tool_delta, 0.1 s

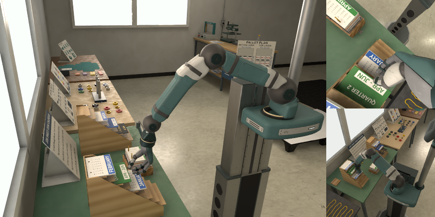R -118 702 997, -73 66 -18, 63 75 20, 14, tips 15 33 124, 21 61 126, 4 61 125. Base. Camera 1750, 1 38 92, 100 -2 0

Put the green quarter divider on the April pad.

R500499503500500500499t500500500 B500500500
